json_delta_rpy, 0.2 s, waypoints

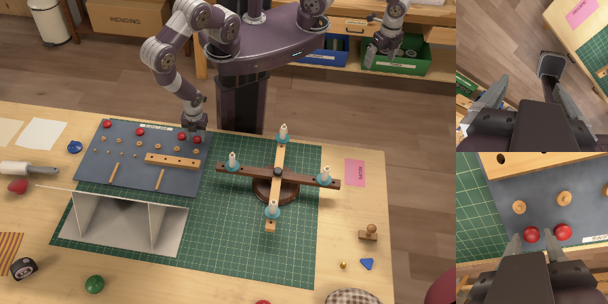R 115 -333 35, -1 1 -100, -57 -82 -1, 49. L 285 344 314, 0 0 -100, 0 -100 0, 94. Base. Camera 1168 -665 1311, -57 25 -78, 42 91 -1

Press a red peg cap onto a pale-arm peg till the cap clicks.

{"right": {"position": {"x": 0.7, "y": 0.5, "z": -8.6}, "rotation": {"roll": -0.2, "pitch": -0.4, "yaw": 0.5}, "grip": 0.10}, "left": {"position": {"x": -0.1, "y": 0.1, "z": -0.1}}, "base": {"forward": 0.2, "left": 0.2, "turn_left": 0.0}}
